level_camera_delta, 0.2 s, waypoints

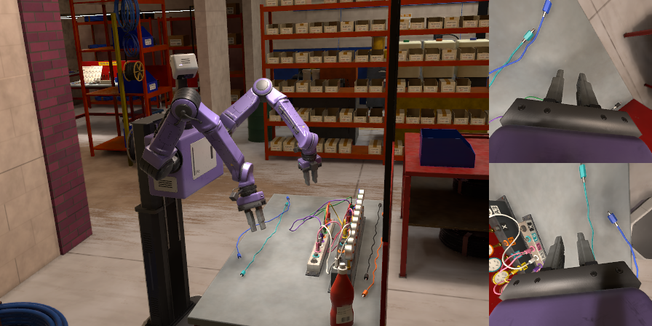R 16 736 1640, 23 92 -32, -87 34 35, 27. L 270 733 2121, 9 97 24, 92 -17 36, 27. Base. Camera 859, -1 29 96, 100 5 0

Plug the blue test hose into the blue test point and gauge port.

R470516504486485513500 L470518537516509508500 B500500500
